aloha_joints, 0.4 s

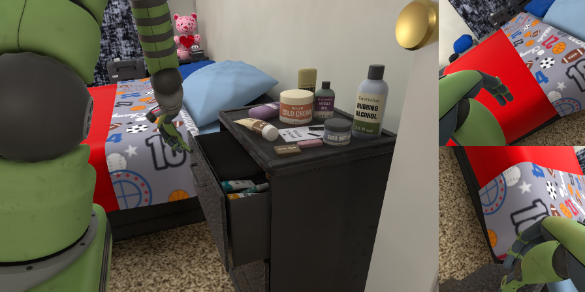R joints 1 34 -30 125 -31 -16 -31, 527 -451 194, -1 -42 -91, 86 45 -22, 32, tips 16 17 147, 23 65 144, 6 65 144. L joints -59 25 -14 106 -49 46 74, 514 -86 516, 0 0 -100, -100 0 0, 118, tips 15 27 141, 23 -110 144, 6 -110 144. Torso joints 352. Camera -295 -357 574, 88 -22 -42, -27 -96 -7
[-1.024, 0.441, -0.248, 1.853, -0.856, 0.796, 1.293, 1.00, 0.015, 0.027, 0.141, 0.023, -0.110, 0.144, 0.006, -0.110, 0.144, 0.018, 0.592, -0.528, 2.177, -0.547, -0.278, -0.536, 0.27, 0.016, 0.017, 0.147, 0.023, 0.065, 0.144, 0.006, 0.065, 0.144, 0.352]

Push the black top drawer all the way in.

[-1.024, 0.441, -0.249, 1.853, -0.856, 0.797, 1.292, 1.00, 0.015, 0.027, 0.141, 0.023, -0.110, 0.144, 0.006, -0.110, 0.144, 0.459, 0.538, -0.214, 2.023, -0.896, -0.148, -0.423, 0.28, 0.011, 0.015, 0.146, 0.023, 0.065, 0.144, 0.006, 0.064, 0.144, 0.352]
